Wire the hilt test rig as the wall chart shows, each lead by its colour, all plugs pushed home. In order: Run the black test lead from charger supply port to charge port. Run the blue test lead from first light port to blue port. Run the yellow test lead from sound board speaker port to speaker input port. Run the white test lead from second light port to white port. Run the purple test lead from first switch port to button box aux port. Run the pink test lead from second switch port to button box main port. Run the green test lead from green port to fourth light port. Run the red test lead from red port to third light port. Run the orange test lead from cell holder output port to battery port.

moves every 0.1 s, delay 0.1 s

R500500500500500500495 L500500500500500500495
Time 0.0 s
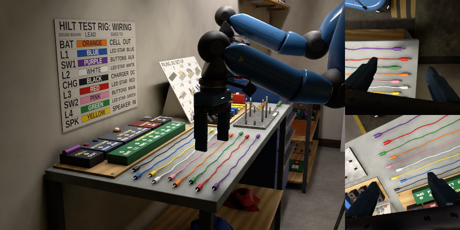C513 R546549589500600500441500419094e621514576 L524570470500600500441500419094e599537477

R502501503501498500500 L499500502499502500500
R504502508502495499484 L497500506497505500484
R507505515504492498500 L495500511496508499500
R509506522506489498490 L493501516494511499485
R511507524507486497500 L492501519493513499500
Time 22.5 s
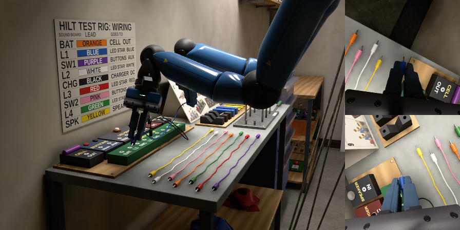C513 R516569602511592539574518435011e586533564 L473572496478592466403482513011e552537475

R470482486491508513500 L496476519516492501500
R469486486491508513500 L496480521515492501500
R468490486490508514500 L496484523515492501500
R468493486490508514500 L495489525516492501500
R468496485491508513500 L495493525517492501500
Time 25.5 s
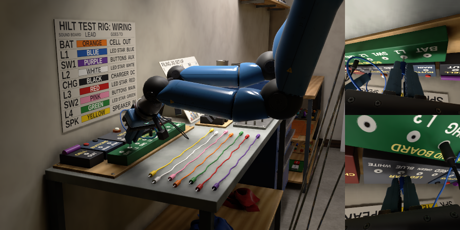C513 R464584578433574494509500400011e581531565 L466584530461574555418500442011e562541466

hold
hold
R502507500 L501507499
R502513500500500498500 L501513498499500499500
R502517500500500497500 L501517498498500498500
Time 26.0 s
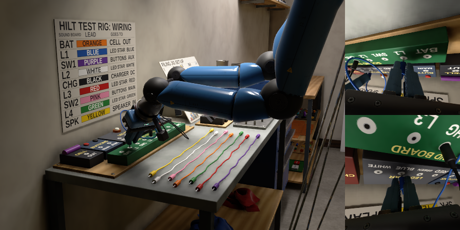C513 R465585578432573494509500400011e581531565 L466585530461574555418500442011e563541466

R501519500500500496500 L501518499497500498500
R501520500500500495500 L501520500496500497500
R501518500 L500518500
R501509500500500497500 L500508501498500497500
R500502500500500499500 L499501501500500499500
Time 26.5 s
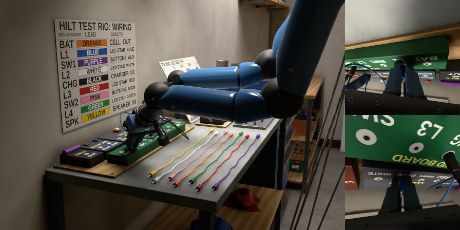C513 R465588578433574494509501400011e580530565 L467588529461574554419499442011e562541466

R500497500 L499496501
R500494499500500500500 L499493501501500501500
R500496499 L500495501501500501500
R500499500500500501500 L500498501
R500500500
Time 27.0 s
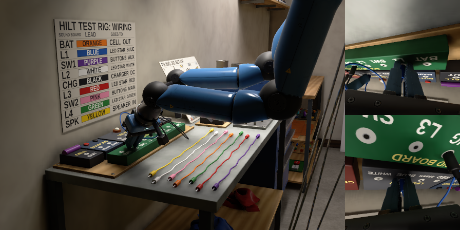C513 R465588578434575494509500400011e581531565 L466588529462575554419501442011e562541466

L500499501
L500499501500500500500
hold
hold
L500499501501500501510
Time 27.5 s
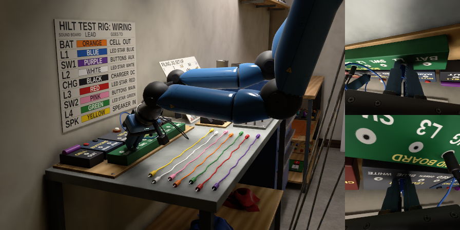C513 R465588578434575494509500400011e581530565 L466588530462575554419500442011e562541466

L500499501501500500505
hold
hold
hold
hold
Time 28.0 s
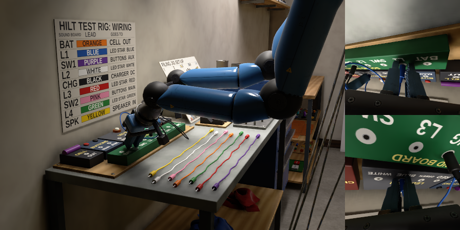C513 R465588578434575494509500400011e581530565 L466588530462575554419500442021e562541466

hold
hold
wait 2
L500496499500500501500
L499492499500500501484
hold
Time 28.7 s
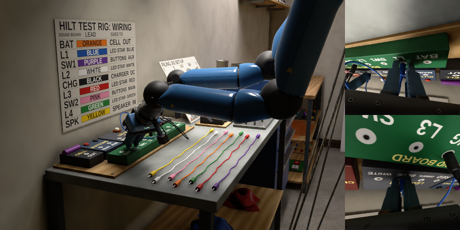C513 R465588578434575494509500400011e581530565 L466587530461574554419500442016e563541466

hold
hold
hold
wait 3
L501503500
L501506499
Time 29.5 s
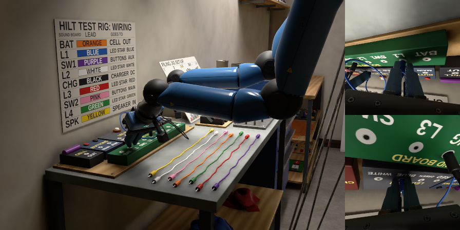C513 R465588578434575494509500400011e581530565 L466586530461574554419500442011e562541466

L501511499498500498500
L501516499
L501516499497500498500
L501516499
L501507499498500498500
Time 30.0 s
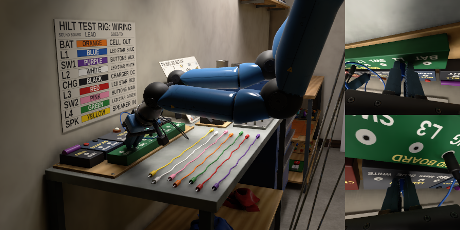C513 R465588578433574494509500400011e580530565 L466588530461574554419499442012e562541466

L500500499499500499500
L500497500500500500500
L500495500
L500496500
L500497500
hold
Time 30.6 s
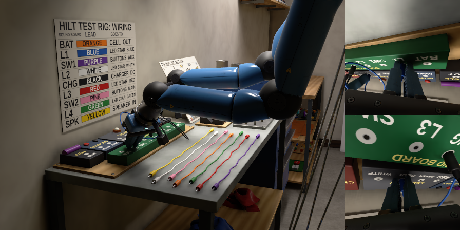C513 R465588578434575494509500400011e581530565 L466588530461575554419500442011e562541466

hold
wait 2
L500495499
hold
hold
L500496499
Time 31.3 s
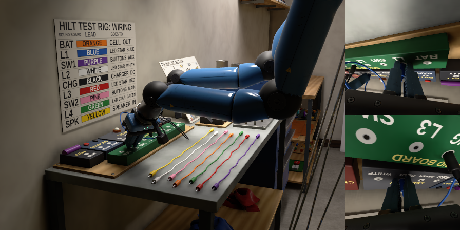C513 R465588578434575494509500400011e581530565 L466588530462575554419500442011e562541466

hold
hold
L500497499500500500510
L500497499500500500506
hold
hold
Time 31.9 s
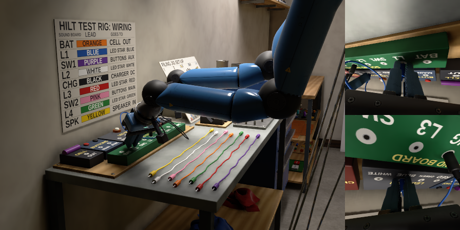C513 R465588578434575494509500400011e581530565 L466587530462575554418500442011e562541466

hold
hold
L499496502
L496484507501500501500
L495481508
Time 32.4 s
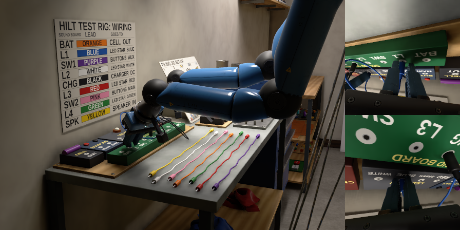C513 R465588578434575494509500400011e581530565 L466586530462575554419500442017e562541466

L497488505
L499495502
hold
hold
L500500500500500500489
hold
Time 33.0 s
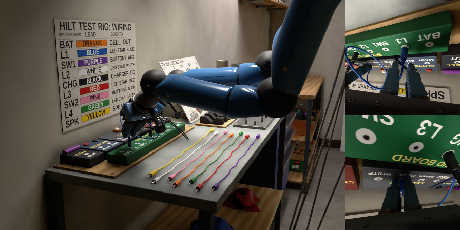C513 R465588578434575494509500400011e581530565 L464580532461574555419500442017e560540467

hold
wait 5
L500500500500500500508
hold
L500502500
hold
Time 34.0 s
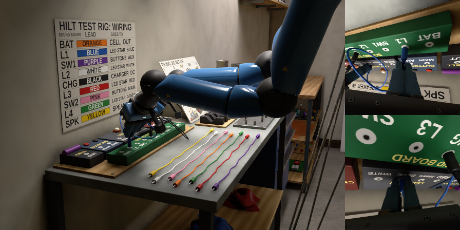C513 R465588578434575494509500400011e581530565 L464580532461574555419500442005e560540467

hold
hold
hold
L500507500
L500512500
L501516499
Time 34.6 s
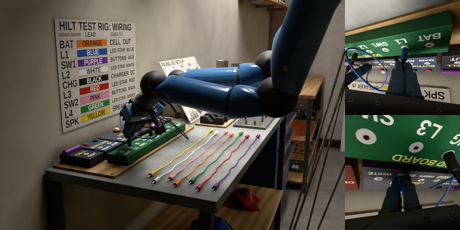C513 R465588578433574494509500400011e581530565 L464581532460573555419500442006e560540467

L501518499
L501520499
L501523499
L500524499
hold
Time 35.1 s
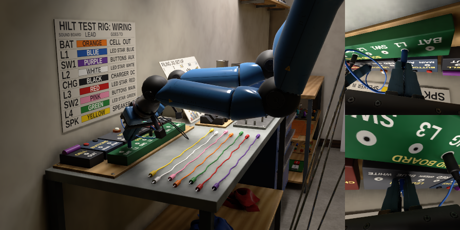C513 R465588578433574495509501400011e580530565 L464582532459572556419499442006e560540467

R498500499499499499500
hold
hold
L500516499
L500508499
R499500500 L500504500
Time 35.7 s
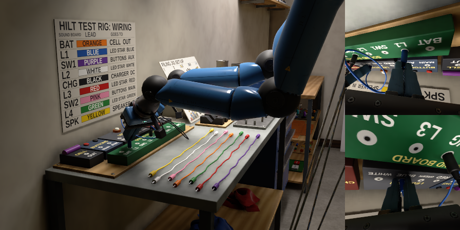C513 R465588578434575494509500400011e580530565 L464582532459572556419499442006e560540467

L500501500
L500500500
hold
hold
R499500500500500500510 L500500500500500500514
R499500500500500500509
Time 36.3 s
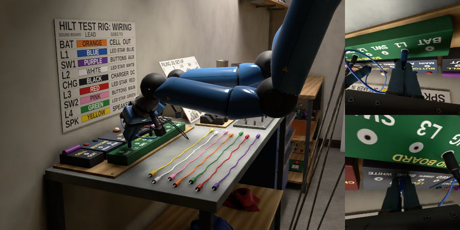C513 R465588578434575494510500400011e581530565 L464582532461574555419500442006e560540467

hold
hold
hold
hold
R503495500 L501496498
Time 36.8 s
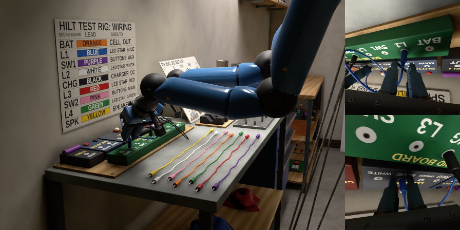C513 R465588578434575494510500400020e580530565 L464582532461574555419500442020e560540467

R508487500 L503490496
R511477501503498498500 L505483494497502501500
R514470501506496495500 L507477492493505502500
R515466501508494492500 L508474493489506503500
R516467503510493490500 L508474494486507504500
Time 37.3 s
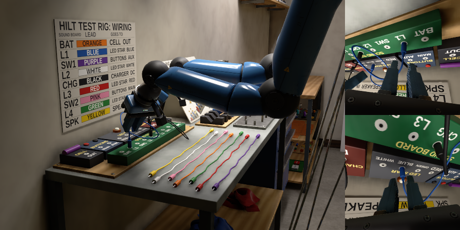C513 R470577579438578496514505401020e584532565 L467573529462577551416494446020e561541467

R517468505511492489500 L507474494484508505500
R520471507511492488500 L506474493484508504500
R523475509511492488500 L507475492484507503500
R526478511511492487500 L507477489483506503500
R528481512511493487500 L508479487482506503500
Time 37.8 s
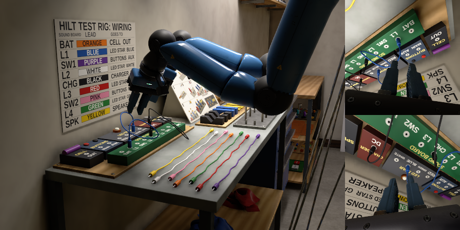C513 R481561582456589505531521407020e583532564 L471559525461587531411474463020e558539470

R530485514511493487500 L509481485482506502500
R531491515511493487500 L510486482483506501500
R532495516511493486500 L510491479483506501500
R533498516510493486500 L510498477482505500500
R533501516510493486500 L510505477482505499500
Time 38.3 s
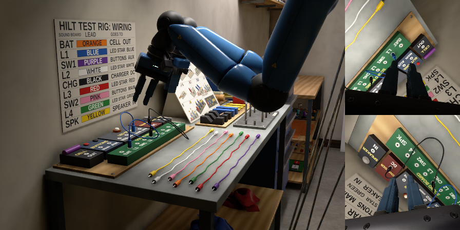C513 R498555591476595520549529418020e583532564 L476552515461592506409462484020e557538474

R533505516510494486500 L510511478482505499500
R533508517510494486500 L509516479482505498500
R532511517510493485500 L509520481482505497500
R532514516509493485500 L508523483483505497500
R531517515509494486500 L506525485483505497500
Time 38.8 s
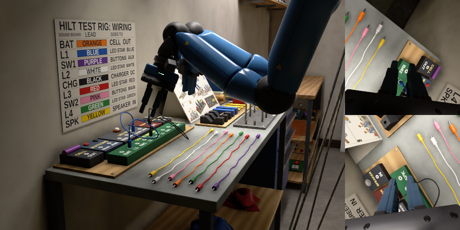C513 R516559600498593536567528431020e589535563 L481560504464591478407464506020e561540473

R530520515509494486500 L506527487483505496500
R528524513508493485500 L506528489483505496500
R526527513508493485500 L505529491483506495500
R523530511508494485500 L504530493484506495500
R520534509508493485500 L503531494484506495500
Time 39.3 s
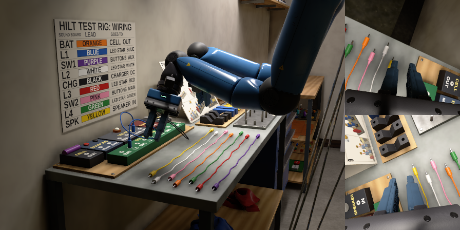C513 R532572608517584552581518444020e598538562 L484576497468582453406478526020e563540473

R516534507508493486500 L502529496484506495500
R511533504508493486500 L502526497484506495500
R506528502507494488500 L502522499486505495500
R503521500505495491500 L501516499490504496500
R501513500502497494500 L501510500494503498500
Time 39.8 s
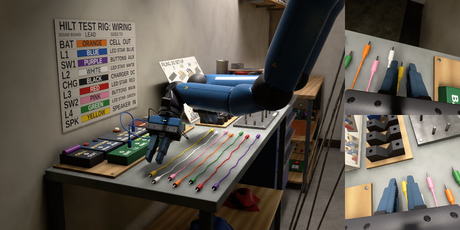C513 R538590611530569566590503456020e599539560 L486590495470569434408497539020e561538478

L501504500
R501501499
R501500499
hold
R499503501 L500504500
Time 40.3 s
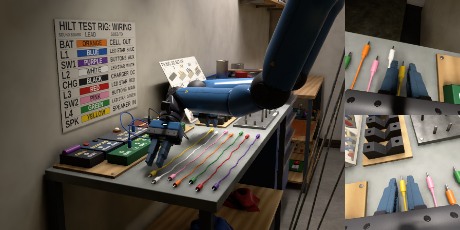C513 R538592611531568567591500458020e598539560 L486592495469567433409499541020e560538480

R498511501 L499512501
R498514501 L498514502500501500500
R499511500 L499511502
R500506500 L500506501
hold
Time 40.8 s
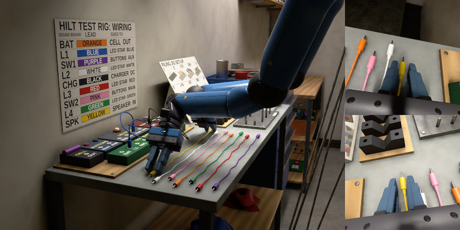C513 R538597611531567567591500458020e596538560 L485597496469567433409500542020e559537481

hold
hold
R500500500500500500480 L500501500500500499480
hold
hold
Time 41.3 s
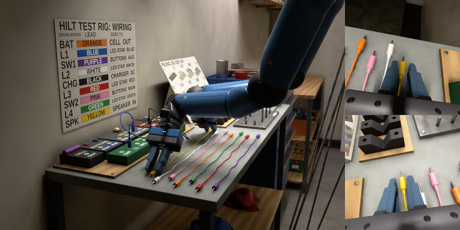C513 R538597611531568567591500458020e596538560 L485597496469567432409500542020e558537481

hold
hold
hold
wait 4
R499500500
hold
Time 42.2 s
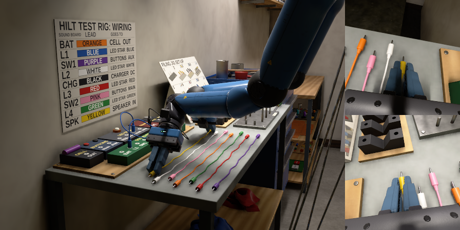C513 R538597611531568567591500458010e596538560 L485597496469567433409500542011e558537481

hold
hold
R499494500498502503500 L500492500504498502500
R499487500495503506500 L500482501509495504500
R499480500492504508500 L500472505512493506500
R498474501491505510500 L502464510513492507500
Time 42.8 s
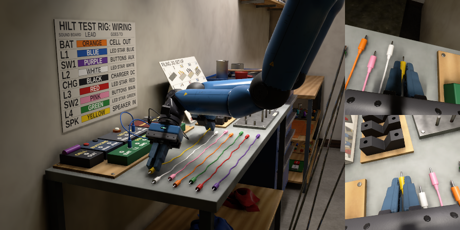C513 R537595611529571564590502456010e598539560 L485594496469571436408494539011e560538479

R496471502491506511500 L502460519514492507500
R494469504491506510500 L503462526515492507500
R491469504490506510500 L504466533515492507500
R488470504490506511500 L505470537515493507500
R486471505490506511500 L506474539515493506500
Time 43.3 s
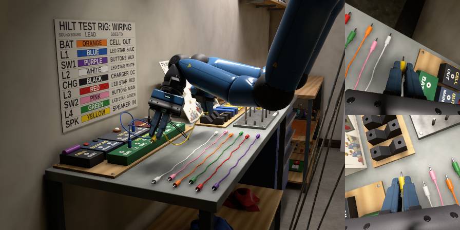C513 R534579612519587546583511446010e599539563 L486574508467582453406473520011e561538479

R484472505490505510500 L506478540516493506500
R482475505490505510500 L506482542516493506500
R479478506490506511500 L507486543516493505500
R476481507491506511500 L507488544517493505500
R474484507491505511500 L507490544517493505500
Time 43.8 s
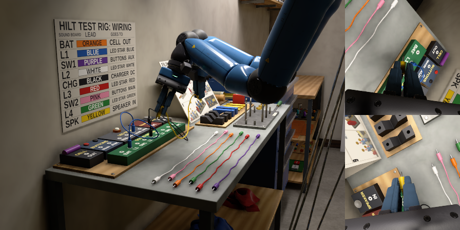C513 R525564615504596527574515434010e591535570 L490562531461588474409459496011e559535487

R474488507490505511500 L507493544517493504500
R473492507490506511500 L508495543517493504500
R473495508490506511500 L508497544517493504500
R473498508490505512500 L508499543517493503500
R473502507490505512500 L507501543517492502500
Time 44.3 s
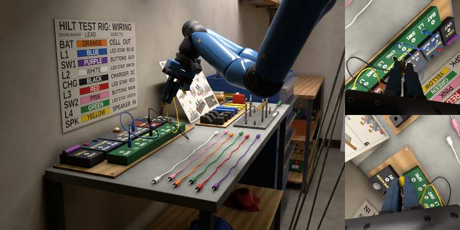C513 R510558619486599509563515424010e584529579 L493559556455589496415456470011e559533494

R474506507491506511500 L507503543517492501500
R475510507491506511500 L507506542517492501500
R476512507490506512500 L507508542517492501500
R479516507490506512500 L507511541517492501500
R482519506491505511500 L507513540516492500500
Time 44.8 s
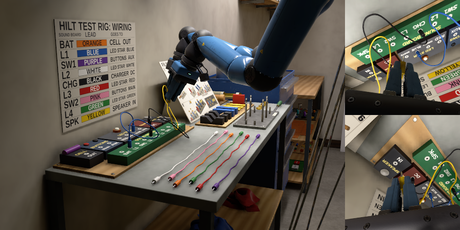C513 R495562623466594492551512415010e581525585 L497561580452586517424468444011e561530501

R485522506491505511500 L507518539516491499500
R487524505491506512500 L506521536516490499500
R492525504490506512500 L505524529516490499500
R496523503491505511500 L503524521515491499500
R499519502493504508500 L503523512512492499500
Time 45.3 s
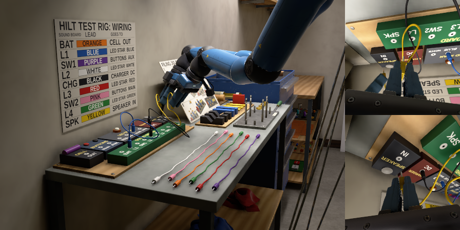C513 R487575626446582480540504408010e583525589 L500572601447579533436489424011e562526507

R500515501495503506500 L502520506509494500500
R501510500 L500516502505497500500
R501507499499501501500 L500511500
L500505500
hold
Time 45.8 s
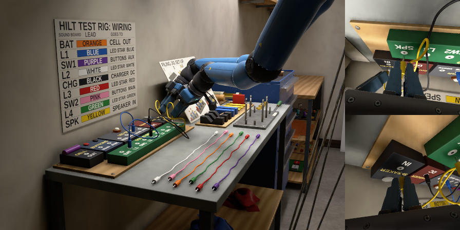C513 R486582626437574476535500406010e584525590 L501582605445574538443500418011e562525509

hold
hold
hold
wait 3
R500502500 L499502500
R500504500 L499505500
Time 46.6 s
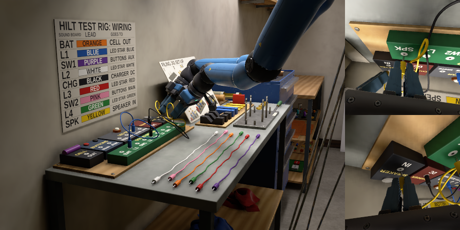C513 R486582626437574476535500406010e584525590 L501582605445574538443500418011e562525509

R500505500 L500506500
R500505500 L500505500
hold
hold
hold
R502507500 L501508499
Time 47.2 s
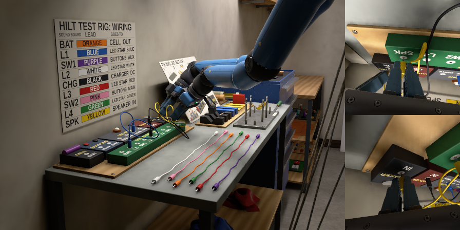C513 R486584626437574477535500406010e584525591 L501584605445574538443500418011e562524509

R502514500500500499500 L501514499499500499500
R502517500501500497500 L501517499498500498500
R501518500501500496500 L501518498497500497500
R501520500500500495500 L500520498497500496500
R501517500 L499517499
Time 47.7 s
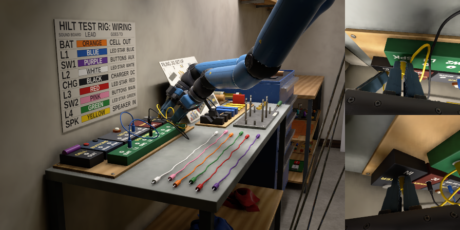C513 R487587627437574478534501406011e583523592 L501587605444574538443500418011e561523511

R500509499500499498500 L499510499498500498500
R500503499499499499500 L499504500499500499500
R500498499499500500500 L499500500
R500496499 L499497500500500500500
R500497499 L499499500
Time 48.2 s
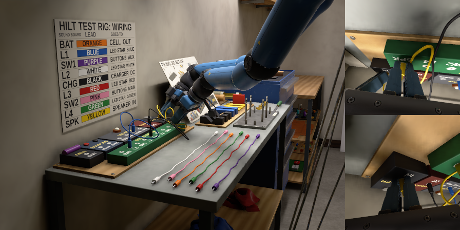C513 R487588627437574477535500406010e584524591 L501587605445575537443500418011e561524510

R500499499 L499501500
hold
L499501500500500500500
R500500499499499500500
hold
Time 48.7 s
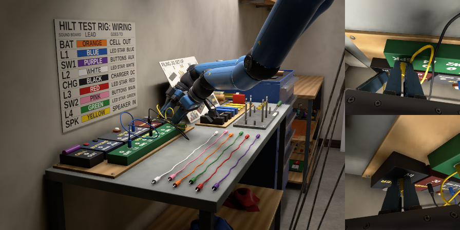C513 R487588627437575478534501406010e583524591 L501587605445575538443500418011e561523511

hold
R500500499500500500510 L499501500500500500510
R500500499500500500509 L499501500500500500509
hold
hold
hold
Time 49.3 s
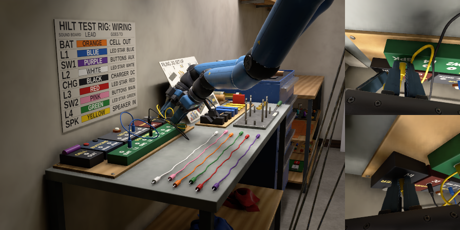C513 R487588626437575477535501406017e583524591 L501587605445575538443500418020e561523511

R500500500
R501499501 L500500499
R503493502 L504490496
R507486502501499499500 L508478492499501500500
R509478501504498497500 L511467487495504501500
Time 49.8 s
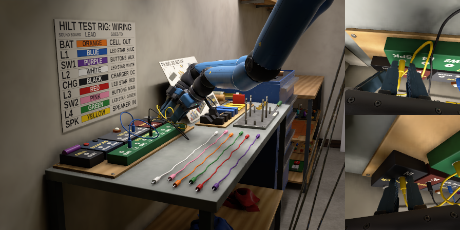C513 R487586627438575477535500406019e584525591 L502584604445575537443500418020e562525509

R510473500507497495500 L511461483491507503500
R511471499509495493500 L507461477488509504500
R510472498511495491500 L503465471486510505500
R511474496512495490500 L499470466485510504500
R512475495511494491500 L497476463484510504500
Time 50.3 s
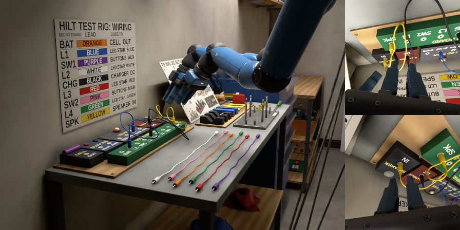C513 R493571627449585486543511410019e587528587 L506565591446578531432480429020e566531500

R513475493511495491500 L495481460483509504500
R516476492511495490500 L494485458483508503500
R519480490511495490500 L494489456482507501500
R520483488511495490500 L493492456482507501500
R522487486511495489500 L492495456482507500500
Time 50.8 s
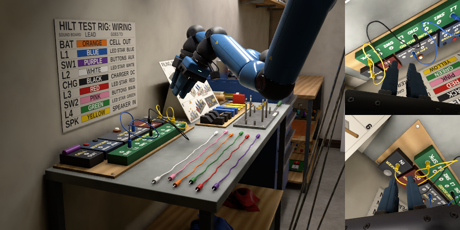C513 R503559622465594502554521418019e586530582 L503556568446583514423458451020e566535493

R523490486511495489500 L491497455482506499500
R525495485511495489500 L491500455482506498500
R525499485511495489500 L491502455481506497500
R526503484510496488500 L491504454481506496500
R526506484510496488500 L491506454482506495500
